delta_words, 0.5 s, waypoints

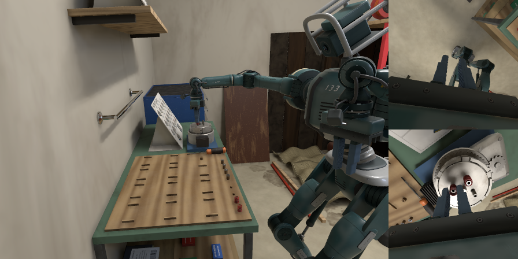R 0 384 1375, 1 100 -1, 24 0 97, 15. L 329 269 519, 1 100 0, -45 1 90, 21. Base. Camera 536, -1 30 95, 100 5 0

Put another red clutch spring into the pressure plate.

R right 1 down 5 close 6 B500500500
